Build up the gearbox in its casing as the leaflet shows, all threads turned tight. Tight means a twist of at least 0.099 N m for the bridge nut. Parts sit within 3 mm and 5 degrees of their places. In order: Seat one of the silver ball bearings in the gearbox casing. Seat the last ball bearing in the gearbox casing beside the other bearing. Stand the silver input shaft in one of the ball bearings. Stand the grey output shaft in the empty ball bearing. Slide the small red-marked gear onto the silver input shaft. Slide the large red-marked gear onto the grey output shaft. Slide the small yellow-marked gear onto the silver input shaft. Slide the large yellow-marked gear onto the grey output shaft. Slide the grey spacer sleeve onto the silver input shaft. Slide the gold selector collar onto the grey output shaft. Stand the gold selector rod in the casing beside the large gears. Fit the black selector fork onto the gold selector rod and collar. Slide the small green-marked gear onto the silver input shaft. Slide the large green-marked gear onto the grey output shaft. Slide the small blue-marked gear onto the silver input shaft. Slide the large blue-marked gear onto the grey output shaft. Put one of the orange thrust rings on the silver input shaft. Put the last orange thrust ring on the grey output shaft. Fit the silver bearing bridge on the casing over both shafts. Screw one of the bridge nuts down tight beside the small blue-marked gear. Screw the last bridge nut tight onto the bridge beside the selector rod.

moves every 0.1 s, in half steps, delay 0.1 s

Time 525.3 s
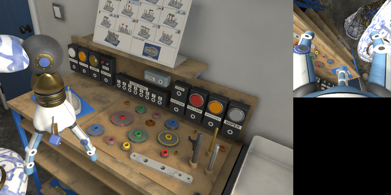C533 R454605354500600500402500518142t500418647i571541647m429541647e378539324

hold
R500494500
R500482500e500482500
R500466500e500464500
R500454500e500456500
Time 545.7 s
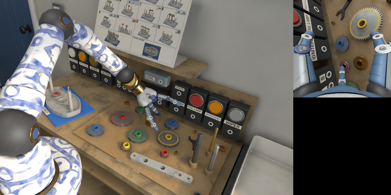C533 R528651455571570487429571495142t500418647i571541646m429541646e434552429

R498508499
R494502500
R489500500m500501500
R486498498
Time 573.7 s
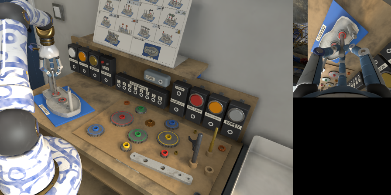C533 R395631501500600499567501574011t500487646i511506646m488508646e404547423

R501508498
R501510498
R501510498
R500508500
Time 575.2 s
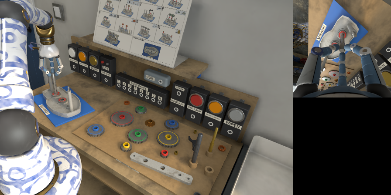C533 R397627499500600499567501574020t500482646i515509646m484510646e406542420

R568460439
R578476430498498499500
R583488428
R583494428
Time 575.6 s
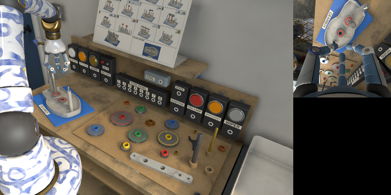C533 R411619486499600499566501575026t500479646i518510646m482511647e412529408

R584494426
R586494427
R586494427
R587496429
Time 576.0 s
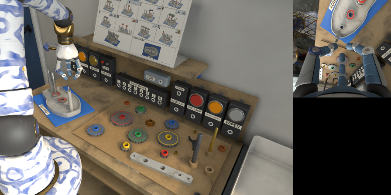C533 R427618472499600499566501575026t500479646i518510646m482510647e418522399

R587496429
R586496431498498499500
R590496433
R591496435
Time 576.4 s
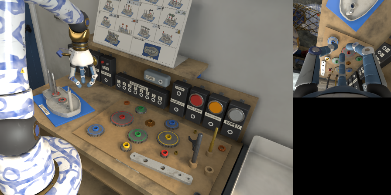C533 R445618457499600499566501575026t500479646i518510646m482510647e425516389

R590494437
R592494438501500498500
R594496439
R594496443
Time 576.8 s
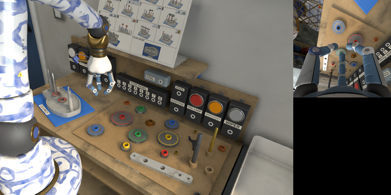C533 R467616441499600500566500575026t500479646i518510646m482510647e432513380

R595496446
R597496446
R599496447e522506515
R598496449499498497500
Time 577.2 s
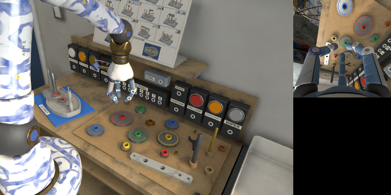C533 R485616430499600500566501576026t500479646i518510646m482510647e436514380

R599494453
R601496452
R602496455
R600496456
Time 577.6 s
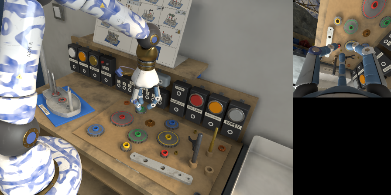C533 R507615420499600500565501576026t500479646i518510646m482510647e443516385

R600496456
R601496459
R601496457
R601500457
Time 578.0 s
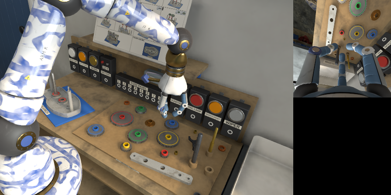C533 R529614410499600499565501576026t500479646i518510646m482510647e456522389

R596506459501498498500
R581514464e561542505
R560522475
R534522486
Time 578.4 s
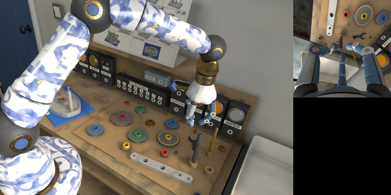C533 R551616400499600499564501577026t500479646i518510646m482510647e474534391

R513518494
R503510499
R500504500
hold
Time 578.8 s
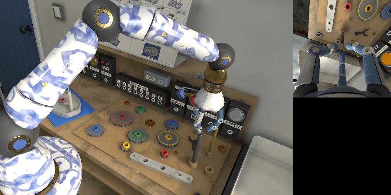C533 R554619399499600500564501577026t500479646i518510646m482510647e476535391

R500500500
hold
hold
R501512498
R501526498
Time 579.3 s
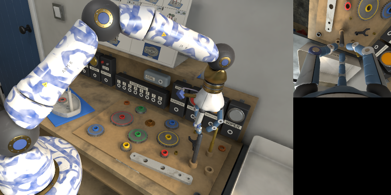C533 R554620399500600500564500577026t500479646i518510646m482510647e476535391

R503536499
R503538499
R501534498
R498526499
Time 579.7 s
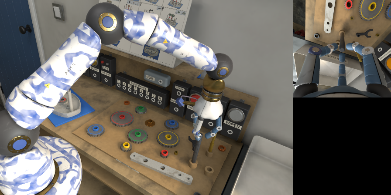C533 R554627399500600500564500577026t500479646i518510646m482510647e478537392

R498516499
R500510500501500498500
hold
hold
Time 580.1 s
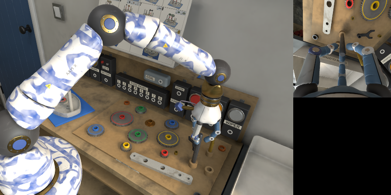C533 R554631399500600500564500577026t500479646i518510646m482510647e479538392

hold
R500500500t500505500i497498500m504497500
hold
Rt500505500i497498500m505497500
Rt500505500i496498500m505498500
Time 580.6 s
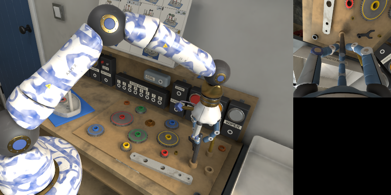C533 R554631399500600500564500577017t500484646i515509646m486508647e479538392

Rt500505500m505498500
Rt500499500i499499500m501500500
Rt500505497i492495496m509495495
Rt500512493i485491490m516490489
Rt500518490i479488486m522487485
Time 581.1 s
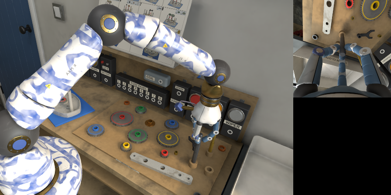C533 R554631399500600500564500577013t500486646i514508646m488507647e479538392

Ri480489487m521488486
R500492500t500516492
R500482500
R497464501
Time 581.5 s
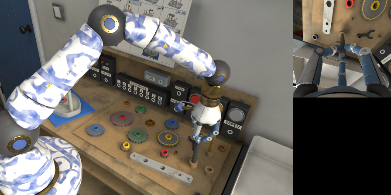C533 R554630399500600500564500577011t500487646i513507646m489506646e478538392

R490448504
R469444518
R440458536
R418474549
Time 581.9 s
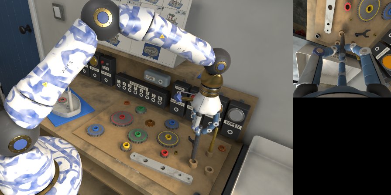C533 R550620401501600500564499577011t500487646i513507646m489506646e470531392

R409488554e431464511
R407496553
R409498554
R409498554
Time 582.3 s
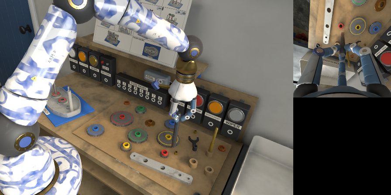C533 R530618413501600500564499577011t500487646i513507646m489506646e456523392

R410498552
R407498553
R409498554
R409500556
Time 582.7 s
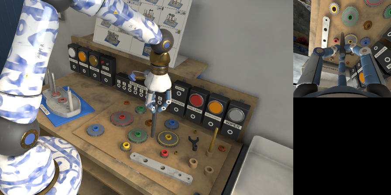C533 R511618425501600500564499577011t500487646i513507646m489506646e445519390

R409500554
R410498552
R407498553
R409498554
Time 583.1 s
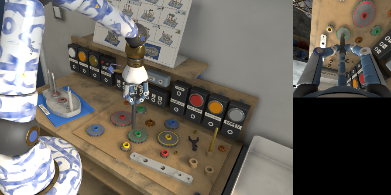C533 R493619435501600500564499577011t500487646i513507646m489506646e438517389

R412500553
R410500552
R407498553e467504513
R410498552
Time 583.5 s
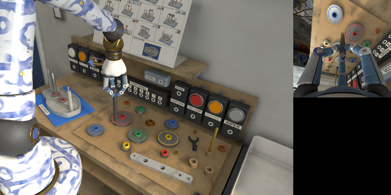C533 R471619448501600500564500577011t500487646i513507646m489506646e430517390

R410500552
R410500552501500503500
R409498554
R409498554
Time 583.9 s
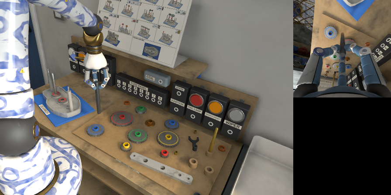C533 R454619459501600500564500577011t500487646i513507646m489506646e425518393

R410500552
R410500552
R410498552
R407500553
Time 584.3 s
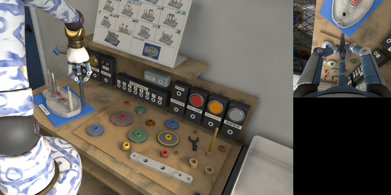C533 R434619470501600499564500577011t500487646i513507646m489506646e418521399

R410502552e458530535
R419502547
R432504540
R454504529
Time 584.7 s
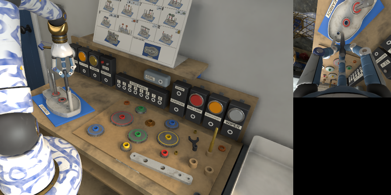C533 R415620482501600499564500577011t500487646i513507646m489506646e410528406

R474504517m520489487
R486504507
R495502502
hold
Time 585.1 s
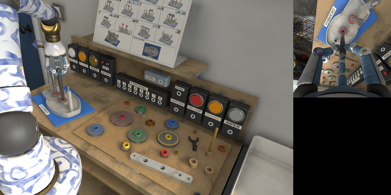C533 R408622486500600500564500577011t500487646i513507646m489506646e407531410

hold
hold
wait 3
R497498501
R497502503
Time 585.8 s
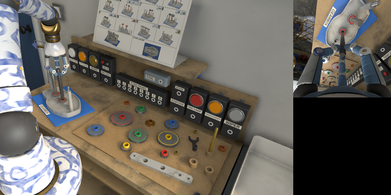C533 R408622486500600500564500577011t500487646i513507646m489506646e407531410

R494506504498500499500
R494506504
R497504501
R500502500
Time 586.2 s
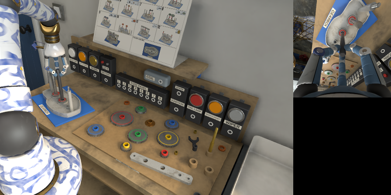C533 R406623487501600499564500577011t500487646i513507646m489506646e406533411

R501504498
R500508500
R500510500
R500510500
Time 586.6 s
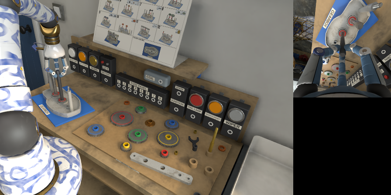C533 R406625487501600499564500577011t500487646i513507646m489506646e406534412

R501508498
R501508498
R501508498
R500510500
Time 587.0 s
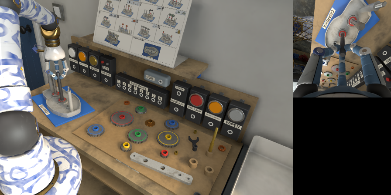C533 R406628487501600499564500577011t500487646i513507646m489506646e406534412

R500510500
R500508500
R501508498
R501508498
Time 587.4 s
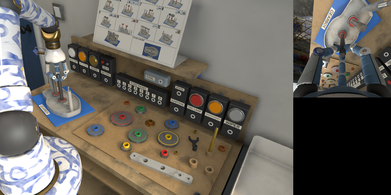C533 R406630487501600499564500577011t500487646i513507646m489506646e406535413

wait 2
Rt500510494i487492492m513493492
Rt500502499i497498499m503498499
R500498500t500499500i501500500m499500500
R500496500t500499500i501501500m499501500
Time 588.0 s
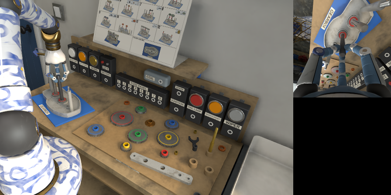C533 R406631487501600499564500577014t500486646i514508646m488507647e406535413

R500484500t500499500i501501500m499501500
R502468501t500498500i502501500m498501500
R505448498500496500500t500493500i506503500m493504500
R514436493500492500500t500489500i509505500m490506500
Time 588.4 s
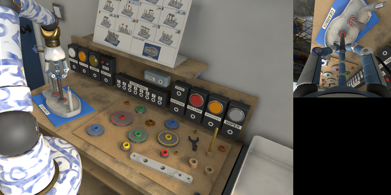C533 R407626487501600499564500577018t500484646i516509646m486508647e406534412

R538438474499486502500i506504500m492505500
R565452457497480501500
R584480447498478499500
R590506443500480500500
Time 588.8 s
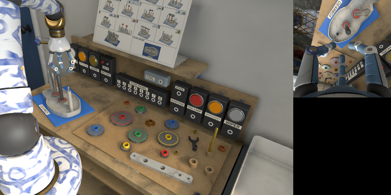C533 R419614479500600499553500585037t500474646i523513646m477513647e414525403

R590520442500480500500
R592524442498478499500
R590526442498478499500
R590526443498480499500e525488480
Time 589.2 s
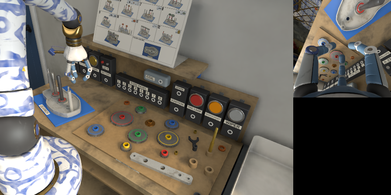C533 R439620466500600500538501592037t500473646i523513646m477513647e422520396

R590526443501480498500
R590526443501480498500
R590526442498480499500
R590526443498480499500
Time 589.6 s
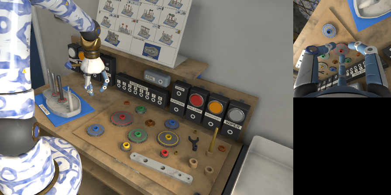C533 R458625454500600500524500597037t500473646i523513646m477513647e429518393

R590524443501478498500
R590524443501480498500
R590526443498480499500
R590526443498480499500
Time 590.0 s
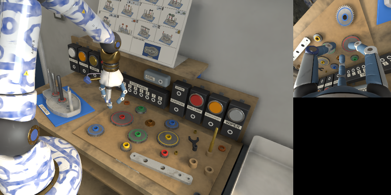C533 R478631441500600500508500600037t500473646i523513646m477513647e437518392

R590526443501478498500
R590524443501478498500
R590524442499480497500
R590526443498480499500e549518507
